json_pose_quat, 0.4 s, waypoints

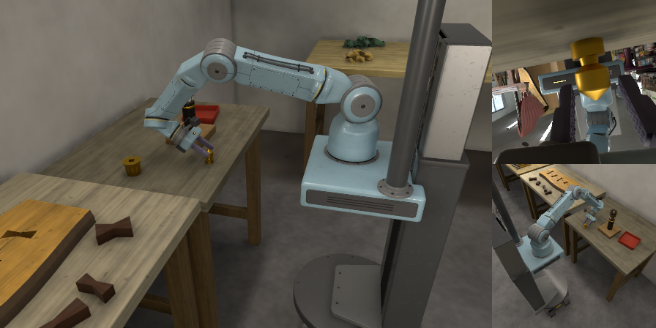R 527 52 827, -82 -4 -57, 5 -100 0, 41. Base. Camera 68 1087 1419, 26 -83 -49, -96 -28 -3
{"arm": {"position": [0.527, 0.052, 0.827], "rotation": [0.010, 0.885, 0.021, -0.465], "gripper": 0.041}, "base": [0.000, 0.000, 0.000]}

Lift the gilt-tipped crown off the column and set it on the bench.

{"arm": {"position": [0.532, 0.049, 0.927], "rotation": [0.007, 0.938, 0.008, -0.348]}}
